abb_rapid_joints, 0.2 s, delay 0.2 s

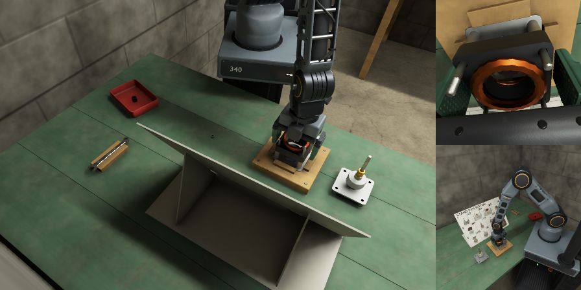R joints -22 36 123 0 20 45, 400 135 871, 0 0 -100, 41 91 1, 94. Torso joints 569. Base. Camera 967 16 1465, -66 -10 -74, -16 99 1
MoveAbsJ [-21.5,36.5,123.4,0.4,19.8,45.3], vmax, fine, tool0;
g_MoveTo 94.0;
Set_torso [568.5];
Set_base [0.0,0.0,0.0];

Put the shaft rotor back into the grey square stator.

MoveAbsJ [-21.8,27.5,125.3,0.4,26.8,45.6], vmax, fine, tool0;
